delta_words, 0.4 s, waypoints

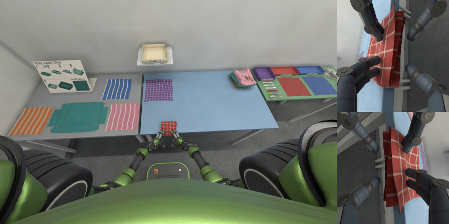R 30 985 313, -54 42 73, -1 -87 49, 46, tips 0 -32 146, 12 30 147, -12 32 147. L -42 985 311, 49 42 76, 1 87 -49, 45, tips 0 32 146, 12 -30 147, -12 -31 147. Base. Camera 1733, 0 88 48, 100 0 0

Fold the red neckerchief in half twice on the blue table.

R away 3 tipnear 9 open 11t500494500i500506500m500508500 L away 4 tipnear 10 open 12t500506500i500494500m500492500 B500500500
